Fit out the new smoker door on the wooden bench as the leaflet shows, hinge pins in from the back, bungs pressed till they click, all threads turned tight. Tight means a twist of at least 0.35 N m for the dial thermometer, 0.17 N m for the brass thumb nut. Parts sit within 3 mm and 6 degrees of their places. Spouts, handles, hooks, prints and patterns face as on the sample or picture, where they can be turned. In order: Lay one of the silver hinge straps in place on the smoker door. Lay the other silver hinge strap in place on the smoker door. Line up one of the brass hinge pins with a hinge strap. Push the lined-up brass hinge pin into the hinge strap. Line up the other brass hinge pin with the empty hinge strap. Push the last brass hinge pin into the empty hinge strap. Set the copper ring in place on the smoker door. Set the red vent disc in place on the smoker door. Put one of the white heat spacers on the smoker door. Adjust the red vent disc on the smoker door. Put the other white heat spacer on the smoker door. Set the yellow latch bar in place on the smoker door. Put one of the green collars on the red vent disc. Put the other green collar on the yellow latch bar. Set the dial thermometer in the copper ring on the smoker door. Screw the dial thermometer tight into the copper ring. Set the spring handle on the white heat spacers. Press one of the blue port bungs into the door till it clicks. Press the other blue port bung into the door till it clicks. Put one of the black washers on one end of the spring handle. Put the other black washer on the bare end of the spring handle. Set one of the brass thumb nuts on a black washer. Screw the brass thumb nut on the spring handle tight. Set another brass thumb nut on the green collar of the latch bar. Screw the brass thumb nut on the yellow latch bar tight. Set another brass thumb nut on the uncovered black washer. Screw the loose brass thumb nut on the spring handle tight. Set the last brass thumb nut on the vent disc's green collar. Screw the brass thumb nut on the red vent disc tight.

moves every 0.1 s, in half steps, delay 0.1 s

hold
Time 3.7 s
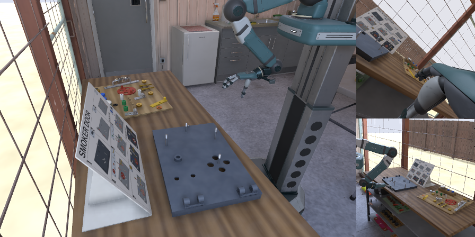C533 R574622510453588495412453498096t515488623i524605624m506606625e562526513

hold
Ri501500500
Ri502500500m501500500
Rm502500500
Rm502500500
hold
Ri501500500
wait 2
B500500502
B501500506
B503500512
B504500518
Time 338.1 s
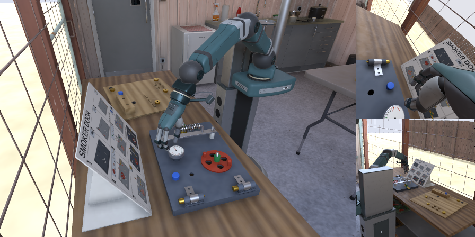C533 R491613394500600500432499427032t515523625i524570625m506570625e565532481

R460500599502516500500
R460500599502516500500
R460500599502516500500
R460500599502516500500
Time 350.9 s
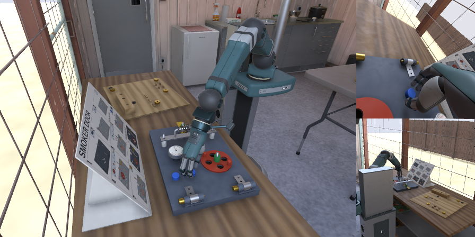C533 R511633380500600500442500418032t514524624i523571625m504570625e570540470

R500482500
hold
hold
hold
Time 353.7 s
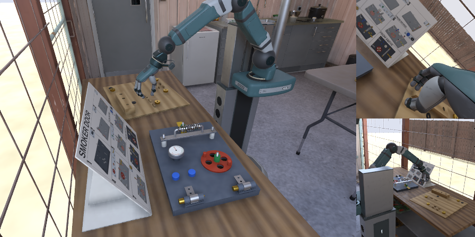C533 R463613481505600504405506468029t515524624i524569625m506569625e562517514

R454512599502518500500
R454522597502516500500
R454532593502516500500
R458542589500516500500
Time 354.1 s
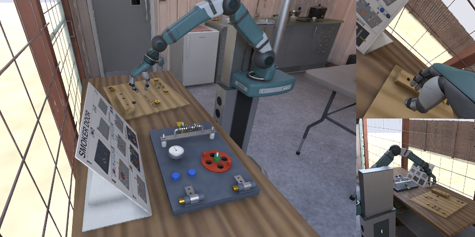C533 R452617504506600504402507482029t515524624i524569625m506569625e554522522

R463546581500514500500
R469544569500512500500
R479534550500508502500
R487522530500504502500
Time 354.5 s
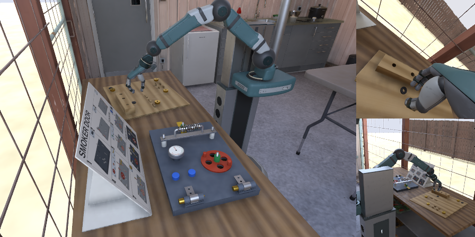C533 R445626518507600503401508491029t515524624i524569625m506569625e548528526

R496510514
R500504504
hold
hold
hold
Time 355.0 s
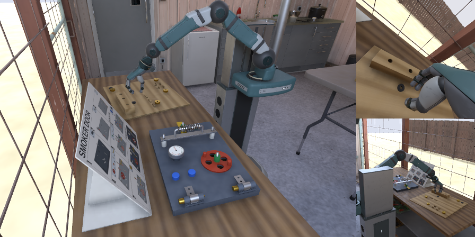C533 R444628521506600503401507492029t515524624i524569625m506569625e546530528

R500500500
R500506496
R502518488500498500500
R502530488
R502544492500498500500
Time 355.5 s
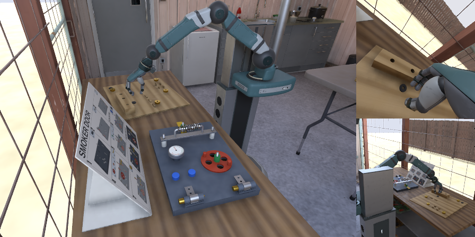C533 R444632519506600503401507491029t515524624i524569625m506569625e545531527

R502544498
R500532500
R500522500
R500514500
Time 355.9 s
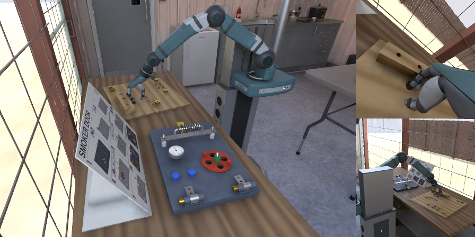C533 R445639519507600504401507491029t515524624i524569625m506569625e543534527

R502508502
R508506506
R514504510500502498500
R518502514i500501501
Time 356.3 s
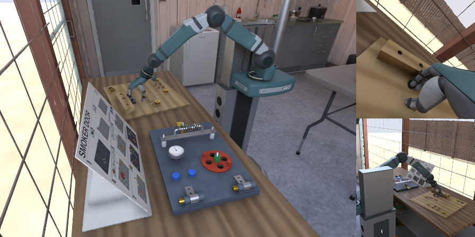C533 R446640520506600503401507492029t515524624i524568625m506569625e543534527

R520502516500502500500
R522502518500504500500
R522504518
R516504514
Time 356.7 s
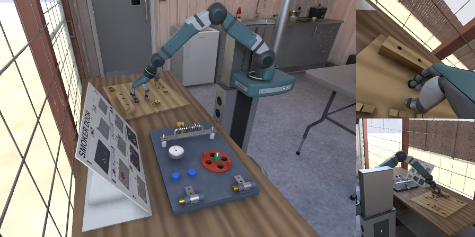C533 R450640522506600503400506494030t515525624i524569626m506569625e544532528

R512498510
R506486506
R502472504
R500458502
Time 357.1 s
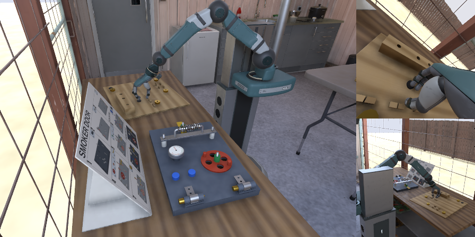C533 R452637524506600504400507494030t515525624i524569626m506569625e547529529

R500460500
R500470500
R500484500
hold
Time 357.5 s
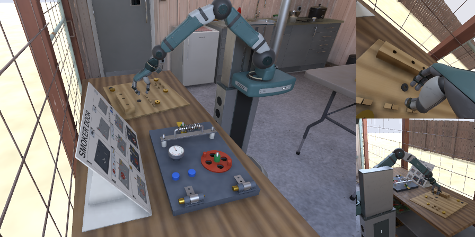C533 R452630524507600504400507494030t515525624i524569626m506569625e550526529

hold
hold
hold
R498498500
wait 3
